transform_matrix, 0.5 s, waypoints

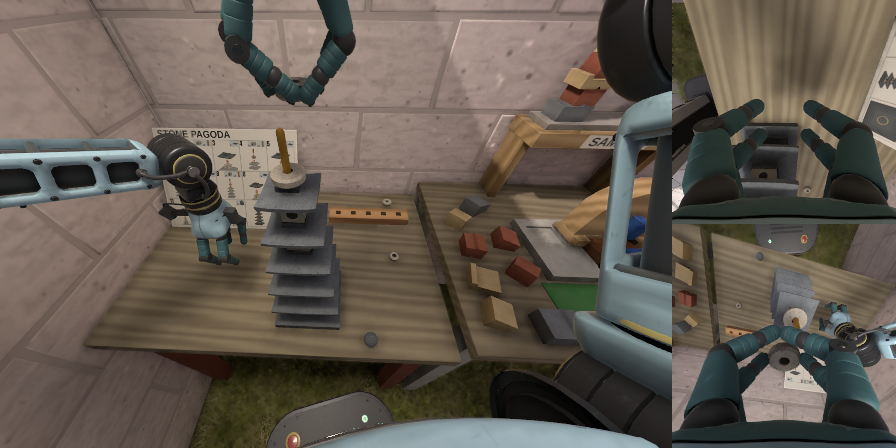R 376 -36 1184, 6 0 -100, 4 100 0, 0, tips 19 -10 126, 19 4 124, -19 25 131, -19 -24 131. L 473 140 848, 0 0 -100, 96 -27 0, 40, tips 18 28 131, 19 -28 131, -19 -28 131, -19 28 131. Base. Camera 131 -18 1252, 66 -16 -73, -23 -97 0
right matrix: -0.998 0.040 0.057 0.376 0.040 0.999 0.000 -0.036 -0.057 0.003 -0.998 1.184; gripper: 0.000; thumb: 0.019 -0.010 0.126; index: 0.019 0.004 0.124; middle: -0.019 0.025 0.131; ring: -0.019 -0.024 0.131
left matrix: 0.269 0.963 -0.005 0.473 0.963 -0.269 -0.001 0.140 -0.002 -0.004 -1.000 0.848; gripper: 0.040; thumb: 0.018 0.028 0.131; index: 0.019 -0.028 0.131; middle: -0.019 -0.028 0.131; ring: -0.019 0.028 0.131
base: 0.000 0.000 0.000

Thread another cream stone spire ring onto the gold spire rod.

right matrix: -0.998 0.017 0.056 0.370 0.017 1.000 0.002 -0.013 -0.056 0.003 -0.998 1.162; gripper: 0.025; thumb: 0.019 -0.023 0.130; index: 0.019 0.021 0.130; middle: -0.019 0.020 0.130; ring: -0.019 -0.020 0.130
left matrix: 0.269 0.963 -0.005 0.473 0.963 -0.269 -0.001 0.140 -0.003 -0.004 -1.000 0.849; index: 0.019 -0.029 0.131
